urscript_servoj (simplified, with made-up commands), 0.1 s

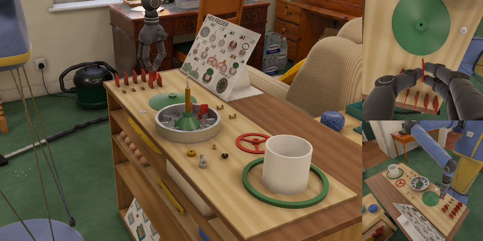R joints 95 13 -112 106 -68 -1 -13, 647 67 134, -1 0 -100, -97 -25 1, 0, tips 0 -11 177, 15 11 178, -15 11 178. Torso joints 794. Base. Camera 66 -1439 706, 38 81 -46, 90 -43 -1
servoj([1.6555, 0.2297, -1.9580, 1.8536, -1.1934, -0.0169, -0.2185])
rq_move(255)
set_thumb([0.000, -0.011, 0.177])
set_index([0.015, 0.011, 0.178])
set_middle([-0.015, 0.011, 0.178])
set_torso([0.794])
set_base([0.000, 0.000, 0.0000])

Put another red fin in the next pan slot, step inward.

servoj([1.6996, 0.3215, -2.0068, 1.8734, -1.1640, 0.0187, -0.4750])
set_thumb([0.000, 0.001, 0.171])
set_index([0.015, 0.001, 0.174])
set_middle([-0.015, 0.003, 0.174])
set_torso([0.790])
set_base([0.000, 0.000, -0.0001])
